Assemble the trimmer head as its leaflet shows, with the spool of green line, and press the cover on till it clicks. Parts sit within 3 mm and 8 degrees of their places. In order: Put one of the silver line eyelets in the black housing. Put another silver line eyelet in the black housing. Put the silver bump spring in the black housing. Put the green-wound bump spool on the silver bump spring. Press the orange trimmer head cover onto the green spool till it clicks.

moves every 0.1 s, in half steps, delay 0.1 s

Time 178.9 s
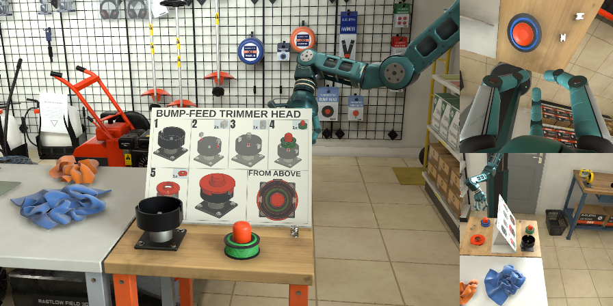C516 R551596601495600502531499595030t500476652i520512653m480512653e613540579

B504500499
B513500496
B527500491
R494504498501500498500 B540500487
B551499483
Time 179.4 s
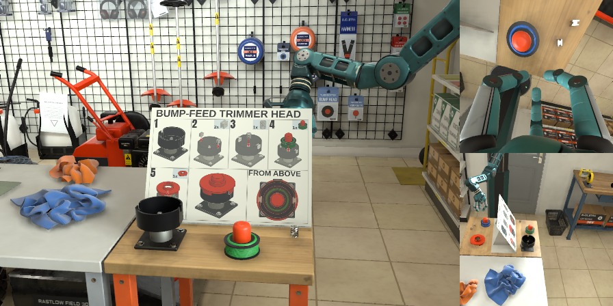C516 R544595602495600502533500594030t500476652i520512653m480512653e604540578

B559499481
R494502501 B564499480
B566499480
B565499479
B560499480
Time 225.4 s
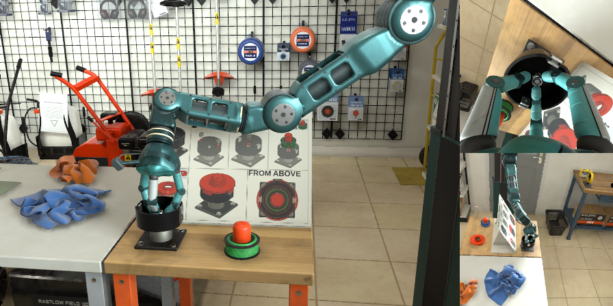C516 R460605510495600497513503599024t500480652i518510652m482510653e530555534

R519442494499502497500t500497500i503501500m498501500
R551458482502506494500t500491500i507504500m493504500
R586480470504508491500t500486500i512507500m488507500
R609500461506510492500t500487500i512507500m488507500
R617508461506512495500
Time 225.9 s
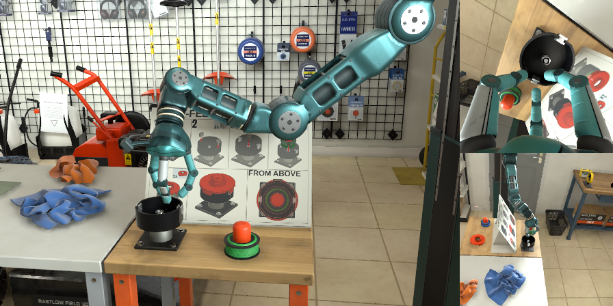C516 R473595506499600499518501598043t500469652i525515652m474515653e539565530

R618510462504514498500t500497500
R616508466501512498500
R603512471498510499500
R584518477498508499500
R556524485
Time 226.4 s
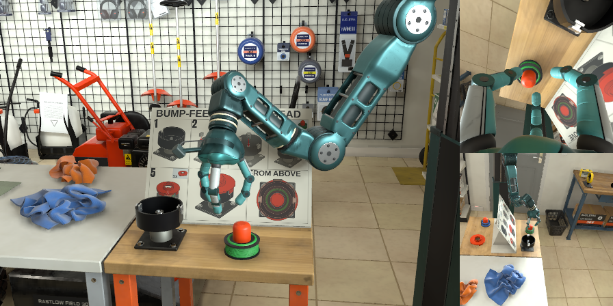C516 R501598498499600500528500596056t500464652i532518652m468518653e559580527

R529526493498502499500
R509518497
R501508498
hold
hold
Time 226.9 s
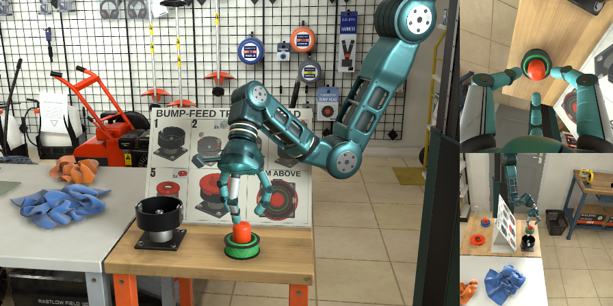C516 R507602496499600500529500596056t500464652i532518652m468518653e564582528

R502512501499500497500
R502526501t500503500i498499500m503498500
R502534501t500502499i497498499m503498499
R500534500t500507498i491495497m509495497
R500532500t500501500i499500500m501499500
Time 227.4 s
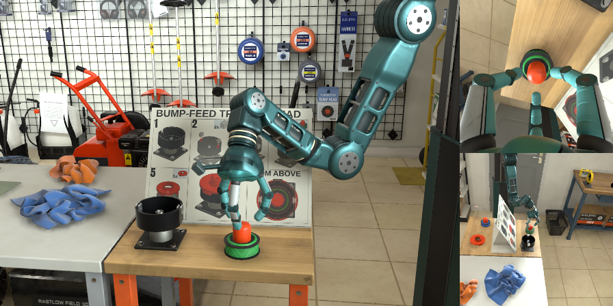C516 R507607497501600500529500596051t500466652i530517652m471517652e566584529

R500528500t500504500i495497499m506497499
R500516500t500498502i502501502m497502502
Rt500499501m498501501
hold
Rt500503500i498499500m502499500
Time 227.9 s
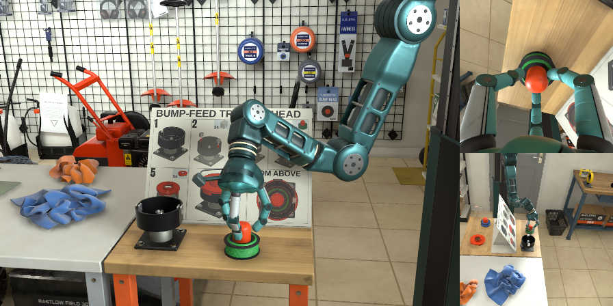C516 R507612496501600500529500596047t500467653i528516653m472516652e568584529

Rt500505500i496497500m504498500
Rt500505500
Rt500505500i496498500m504498500
Rt500505500i495497500m504498500
Rt500501500i499500500m504498500
Rt500503499i496498499m503498499
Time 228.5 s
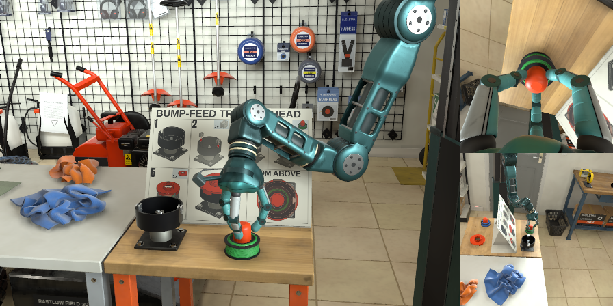C516 R507612496501600500529500596035t500474653i523513653m478513652e568584529

Rt500508497i490494496m509495496
Rt500513495i484491493m514492493
Rt500510496i488493494m511493495
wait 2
R500480500
R494460501
R474438502
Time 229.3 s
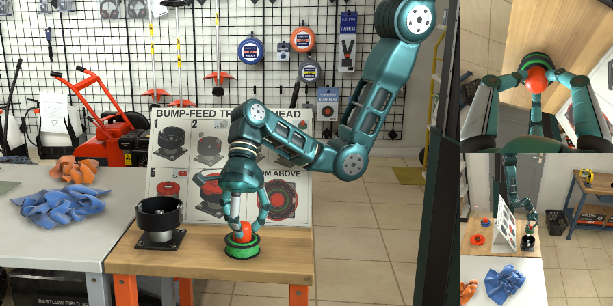C516 R507609496501600499529500596034t500475652i523513652m478513652e566584529

R454424503499502502500t500510496i487493495m512493495
R432416507497504501500t500511496i486492494m513492494
R418416514496504499500t500513495i484491493m515491493
R406420520i483490492m516491492
R401430527
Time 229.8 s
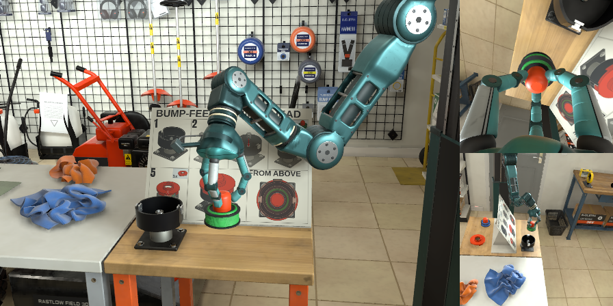C516 R491590498500600497531502595034t500475652i522513652m478513652e545571527

R396452535500500500500
R393474543503498499500
R403494545
R420510539503498502500
R446522526
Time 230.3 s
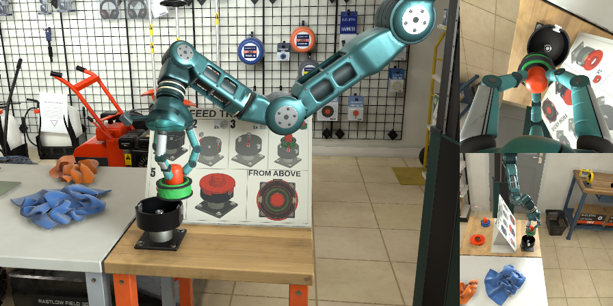C516 R465581508502600499530501595034t500475652i522513652m478513652e528552532

R471526514503500502500
R489518505
R497508501
hold
R500500500
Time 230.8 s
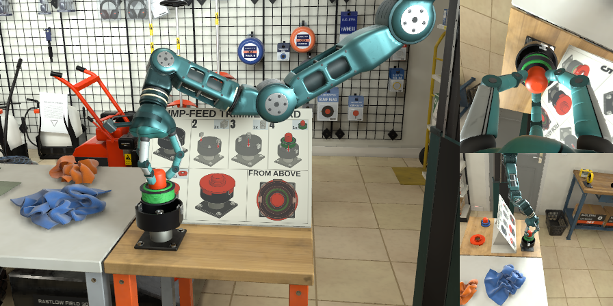C516 R460586511501600500530499595034t500475652i522513652m478513652e527549532

R500502500
R500516500497500501500
R500532500
R500536500
R500534500
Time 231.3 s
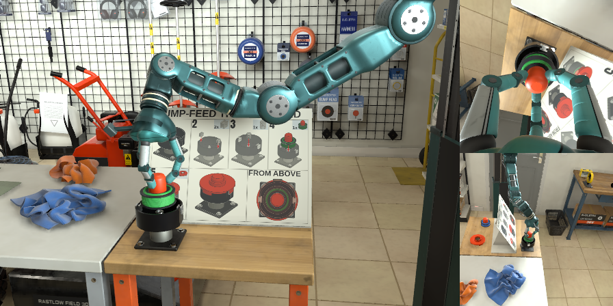C516 R459590511501600499530501595034t500475652i522513652m478513652e528551533

R500530500
R502526501
R502526501
R500524500
R500514500
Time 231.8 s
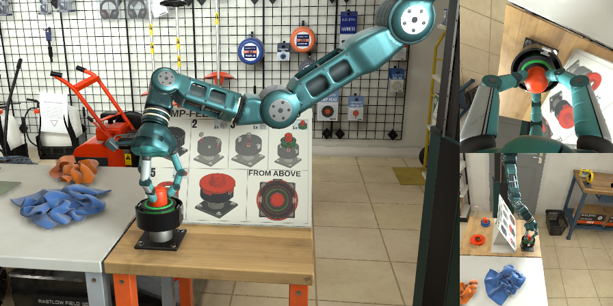C516 R460598511501600499530501595034t500475652i522513652m478513652e529553533

R500504500
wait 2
R500500500t500507498i492495497m508496497
Rt500501500i499500500m501500500
Rt500499500i501500500m499500500
Rt500498500i501501500m499501500
Rt500498500i502501500m499501500
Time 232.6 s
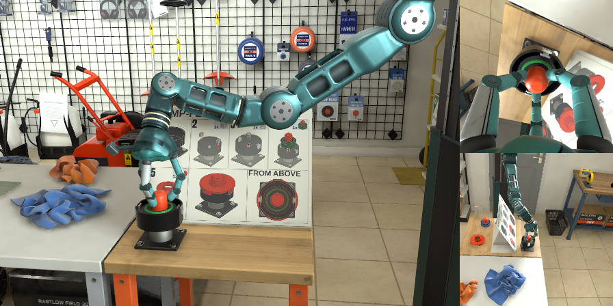C516 R460599511501600499530501595038t500473653i524514653m476514652e529553533

Rt500497500i502501500m498501500
Rt500494500i505503500m495503500
Ri504502500
hold
hold
hold
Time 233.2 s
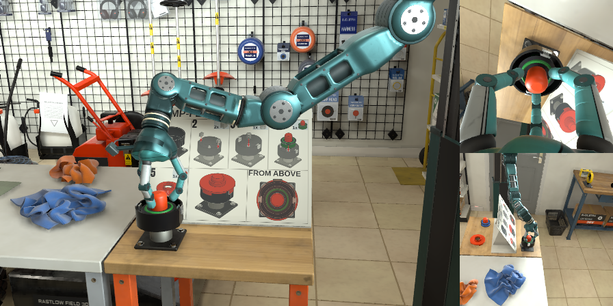C516 R460599511501600499530501595050t500467653i529517653m471517652e529553533

hold
R500496500
R500486500e499484502
R500470500e499466502
R500454500e499454502
R502444501e497452501
R502444501e497452501
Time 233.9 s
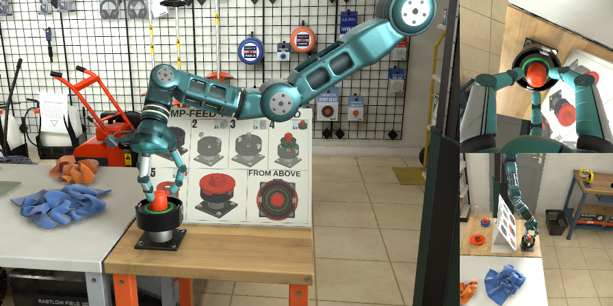C516 R459591511501600499530501595050t500467653i529517653m471517652e529545533

R500450500e497452501
R500454500e500454500
R500454500e500454500
R500456500e500452500
R500460500e500454500
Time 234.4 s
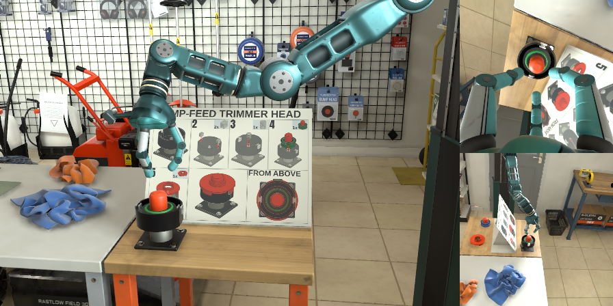C516 R460578511501600499530501595050t500467653i529517653m471517652e529533533

R500468500e500458500
R500484500
hold
hold
hold
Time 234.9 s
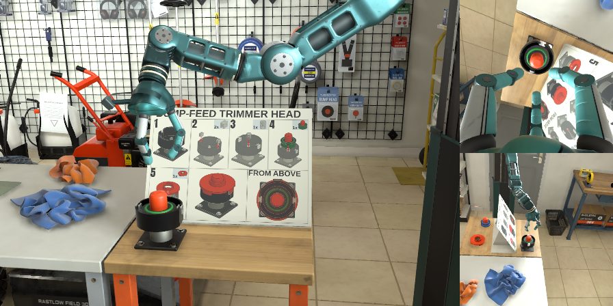C516 R460573511501600499530501595050t500467653i529517653m471517652e529528533

hold
R503480509499504502500t500499500i501501500m499501500
R506464523496510502500t500493500i506503500m494503500
R509450547494518505500t500491500i508504500m492504500
R512444571493524510500
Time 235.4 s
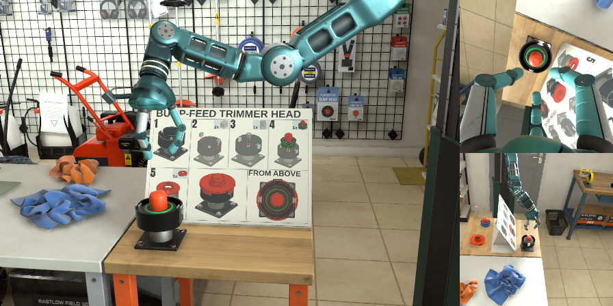C516 R460568514499600497535503594057t500463653i532518653m468518653e530530536

R516442593494532513500
R520442608492536512500
R520448616493536510500
R519454617494536508500
R518462619495532504500
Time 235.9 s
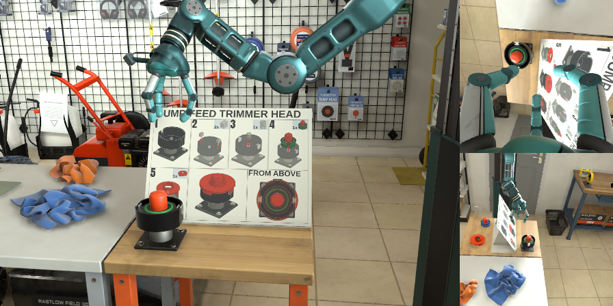C516 R464554540487599493560514579068t500457653i537521653m463521653e536536550

R518468622494528501500
R516478625496522495500
R516494625495516487500
R513512626493510478500
R515532620494506474500
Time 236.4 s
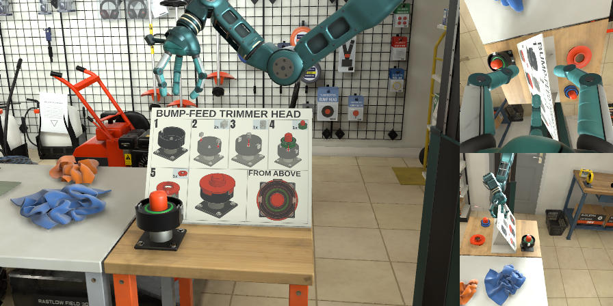C516 R468549572490599490575514564068t500457653i537521653m463521653e537529568

R516558608495504472500
R517578595497506473500
R523594576500512478500
R527604560505518489500
R530616545508526498500
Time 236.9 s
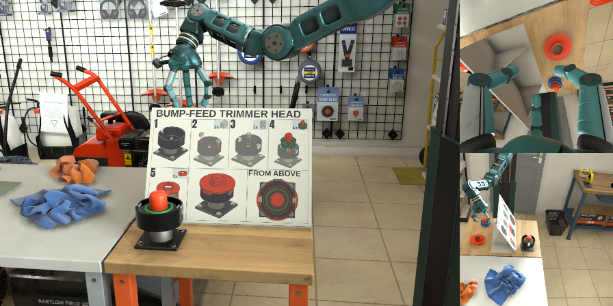C516 R474567597512598486581499558068t500457653i537521653m463521653e537520580

R531618536512532504500
R533620530514536507500
R531618522515536510500
R529608515515532510500
R522592510513528509500
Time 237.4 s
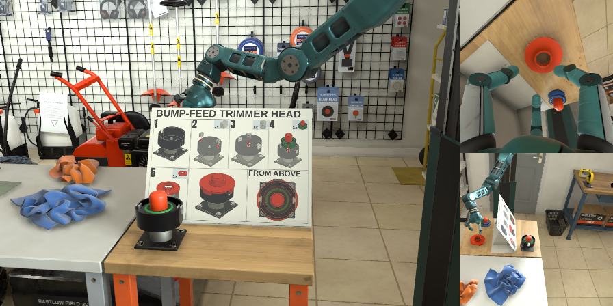C516 R482598605504600493595498532068t500457653i537521653m463521653e550539575

R514568505510520507500
R509548501508512503500
R503524499
R500510500
hold
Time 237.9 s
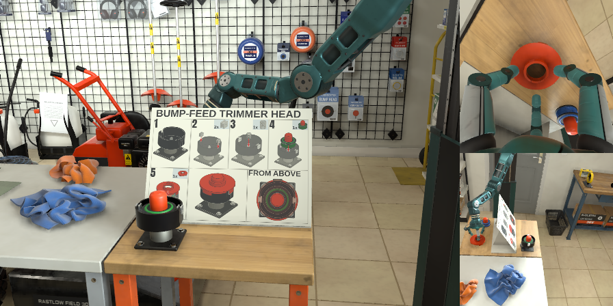C516 R484611607500600500598500519068t500457653i537521653m463521653e554544572

hold
R500514500501498503500
R501530498t500503500i497498500m503499500
R501538498500498500500t500505499i495497499m505497499
R499532502t500503500i498499500m502499500
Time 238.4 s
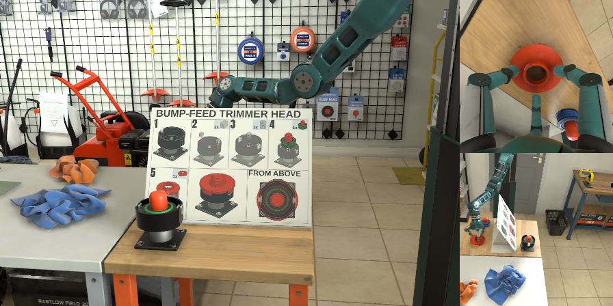C516 R484615607499600500598501520065t500459653i536521653m464521653e553543572

R499520502t500501500
R500506500
hold
Rt500503500i497498500m502499500
Rt500505500i495497500m504497500
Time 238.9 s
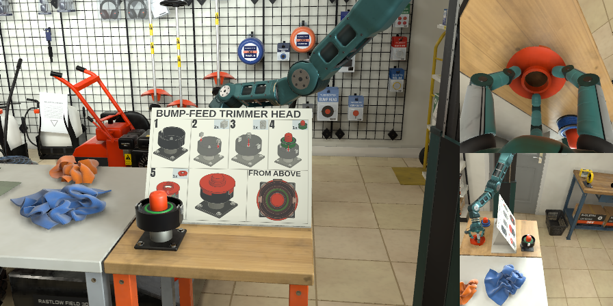C516 R484619607500600500598500521061t500461653i534519653m466520652e553542573

Rt500506500
Rt500506500i495497500m504498500
Rt500506500i495497500m504498500
Rt500500499i499500500m504498500
Rt500502499i498499499m501499500
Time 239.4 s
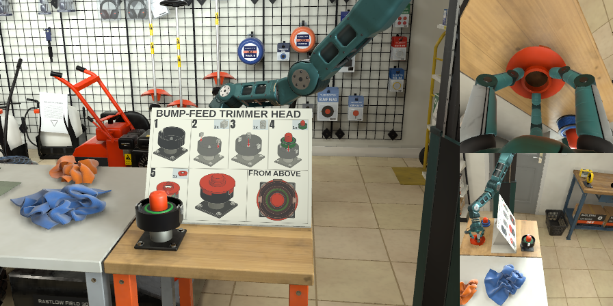C516 R484619607500600500598500521051t500466653i530517653m471517653e553542573

Rt500508498i491495497m507496498
Rt500514496i485491494m512493495
Rt500516495i481489492m517490493
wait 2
R500480500
R500456500
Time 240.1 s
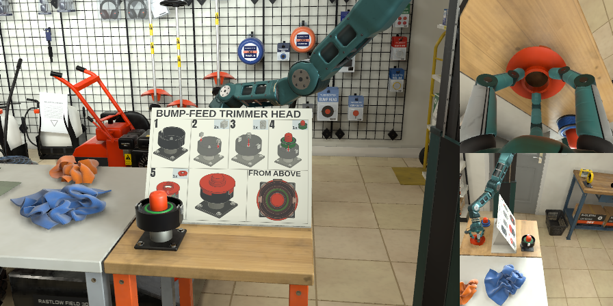C516 R484618607500600500598500521048t500468653i528516652m472516652e553543573

R498430499
R498410496500498500500
R495390494497494501500
R493380493496492499500
R490374490492490497500
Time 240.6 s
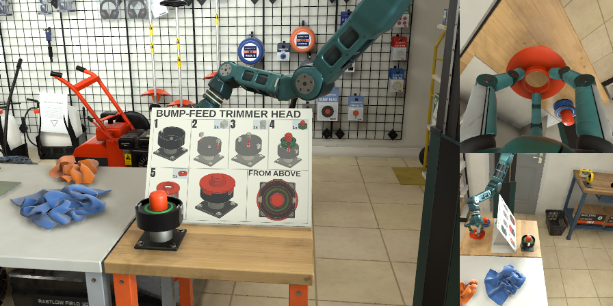C516 R484596606499600499597501523048t500468653i528516652m472516652e554544572

R485374483491486496500
R481374475489482498500
R477378467489478498500
R472384456488474496500
R466392443489470495500
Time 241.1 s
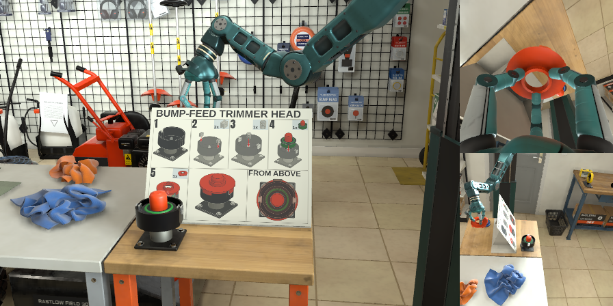C516 R479565600501600492593502537048t500468653i528516652m472516652e543531576

R463404426493470495500
R464418412499474497500
R466442394507480500500
R472464381515486506500
R477492375520490509500
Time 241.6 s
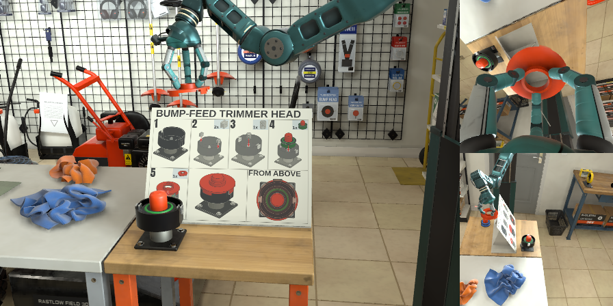C516 R471544577505600493582500557048t500468653i528516652m472516652e532523566

R480512374520490509500
R483530377518488510500
R482544381514484507500
R482556388507478505500
R482562393501474503500
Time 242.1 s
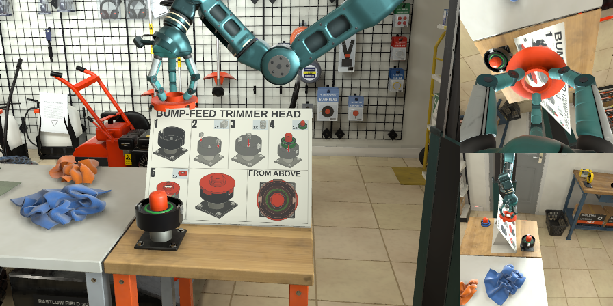C516 R465550546497600509575496566048t500468653i528516652m472516652e533533545

R484570397496468502500
R483576401494466498500
R483584408491464496500
R483588415489464495500
R488586433491470496500
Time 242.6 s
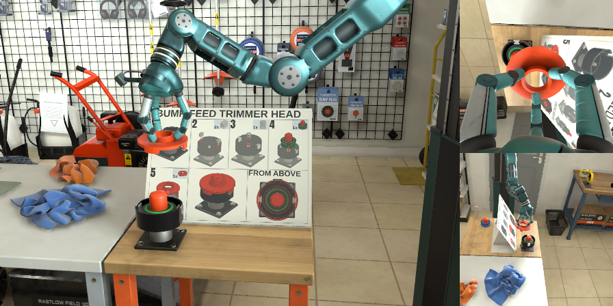C516 R461570520497600504552498585048t500468653i528516652m472516652e534534535

R490578452492478497500
R494562474494486498500i483489493
R497542491
R498522499
R500508500500500500500
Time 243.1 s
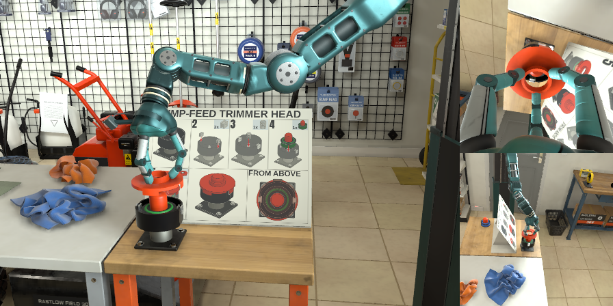C516 R460586511500600499540501592048t500468653i528516652m472516652e533533533

hold
hold
R500514500i483489493
R500528500499498502500i483489493
R503538499i483489493
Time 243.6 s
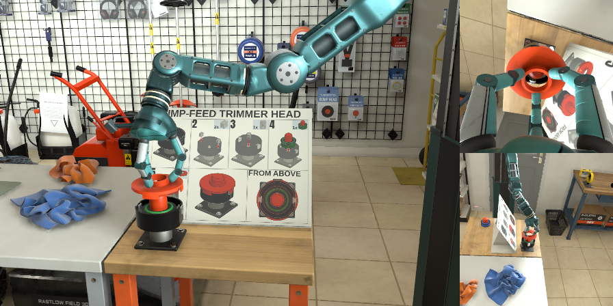C516 R460589511500600499539501592048t500468653i528516652m472516652e533532533

R500538500i483489493
R500536500i483489493
R500528500i483489493
R500522500i483489493
R500516500500500500500i483489493
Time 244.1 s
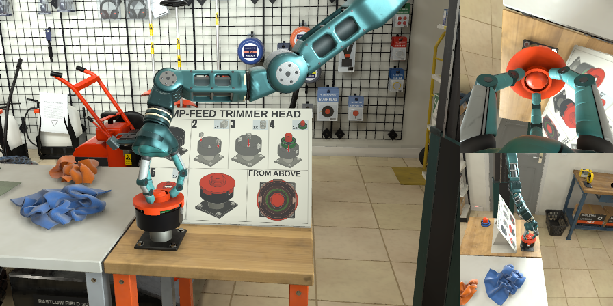C516 R460597511499600499539501592048t500468653i528516652m472516652e532532533

R500510500i483488493
Ri483488493
Ri483488493
Ri483488493
Ri483488493
R500504500i483488493m517491493
R500510500i483488493m517491493
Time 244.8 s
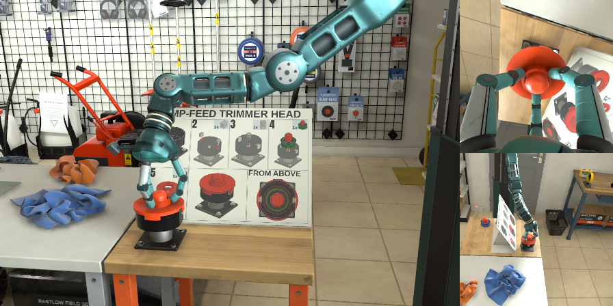C516 R460599511499600499539501592047t500468653i528516652m472516652e532532533

R500514500i483488494m517491494
R500518500i484489494m517491494
R500522500i484488494m517491494
R500528500i484488494m517491494
R500532500
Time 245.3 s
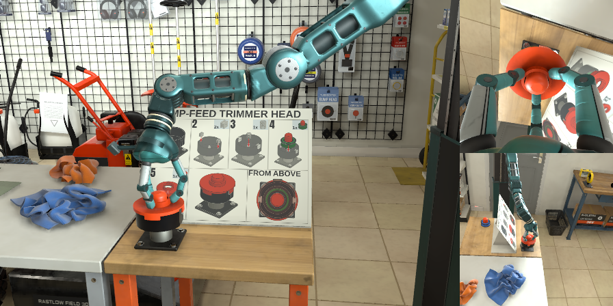C516 R460600511499600499539502592047t500469652i528516652m472516652e531530533

R500536500
R500540500
R491506499
hold
R491508499500500500500
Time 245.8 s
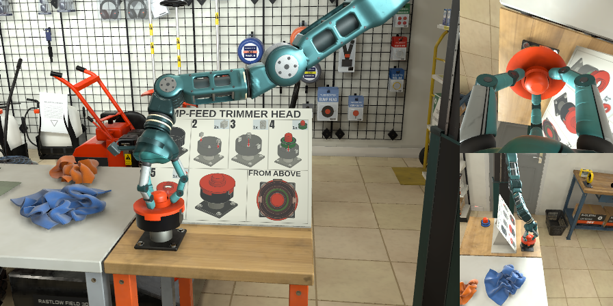C516 R459600511500600499539501592047t500469652i528516652m471517652e530529532

hold
hold
Ri482490493m517490494
hold
R493502500
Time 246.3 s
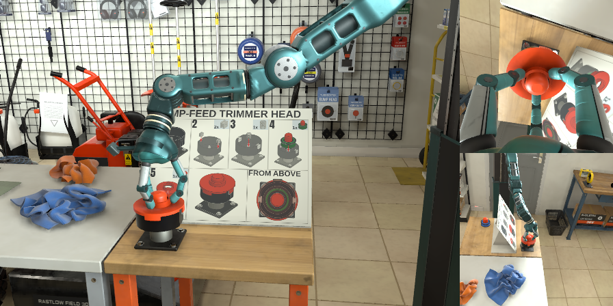C516 R459600511499600499539501592047t500469652i528516652m471517652e531530532

R493498500
R493494500
R493492500
R493490500
hold
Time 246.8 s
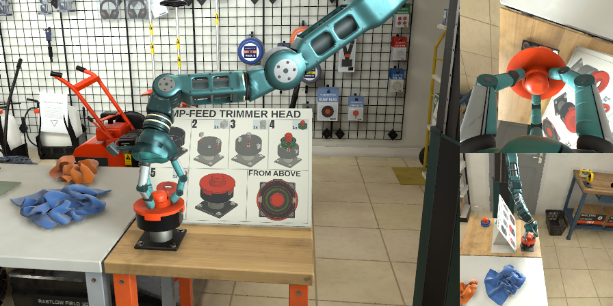C516 R459599511500600499538501592047t500469652i528516652m472516652e531531532

hold
R500500500500500500500
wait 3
Rt500512496i485491494m514492495
Rt500505498i493496498m506497498
Rt500499500i501500500m499500500
Rt500499500
Rt500499500i501501500m499501500
Rt500498500i502501500m498501500
Rt500495500i504502500m496502500
Rt500492500i506503500m493504500
Ri504502500m495503500
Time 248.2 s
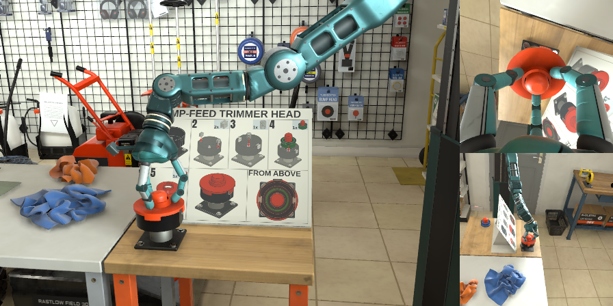C516 R459599511500600499539501592057t500464653i532519653m468519652e531531532

Rm498501500
hold
hold
R497478501499500502500
R496456499
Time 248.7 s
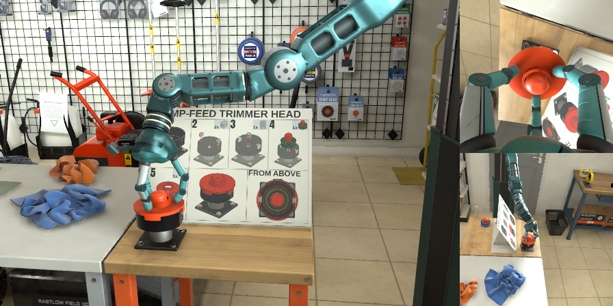C516 R459598511500600499538501592065t500458653i535520653m464521652e531531533

R497434501
R506426502
R519426504
R533434505
R534450507
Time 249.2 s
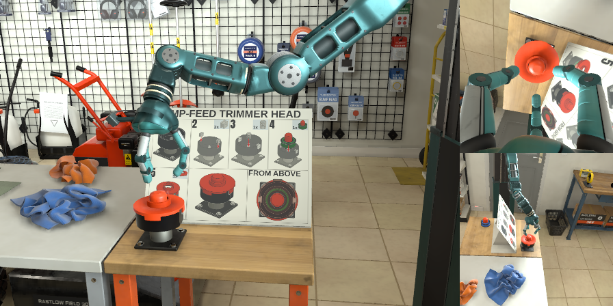C516 R462580511498600499538502592065t500458653i535520653m464521652e535535533

R528468505
R515486503
hold
hold
hold
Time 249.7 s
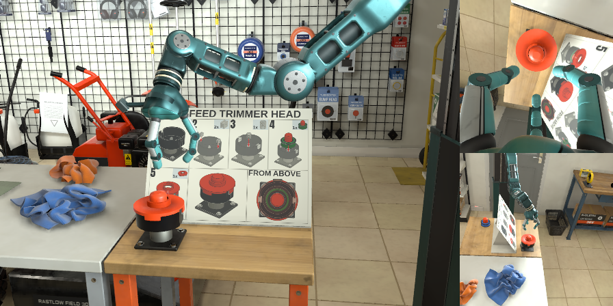C516 R466576512499600499539501592065t500458653i535520653m464521652e536537533

hold
hold
hold
hold
hold
hold
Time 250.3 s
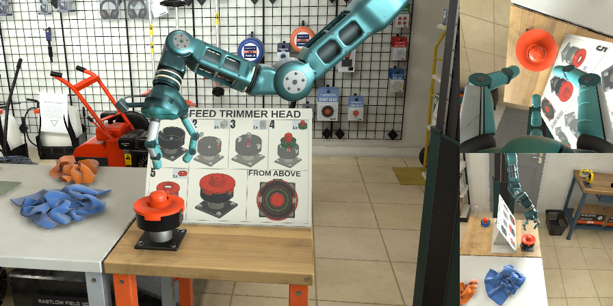C516 R466576512499600499539501592065t500458653i535520653m464521652e536537533

hold
hold
hold
hold
hold
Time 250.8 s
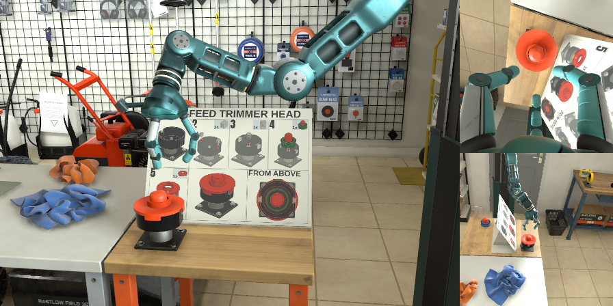C516 R466576512499600499539501592065t500458653i535520653m464521652e536537533

done
